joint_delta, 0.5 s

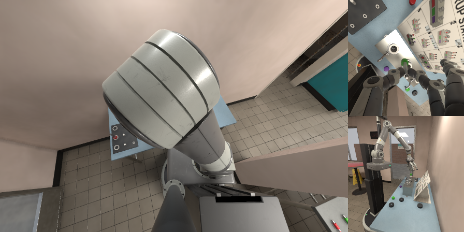R joints -91 22 -51 128 1 37 46, 407 265 287, 21 -7 -97, 91 -36 23, 6, tips 0 -15 175, 30 95 176, 0 14 177, -30 96 176. Torso joints 883. Base. Head 0 63. Camera 3 156 944, 45 0 -89, -1 -100 0

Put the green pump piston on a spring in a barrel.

R563503519560528409472494t500520490i500500500m500468483r500500500 B500500500
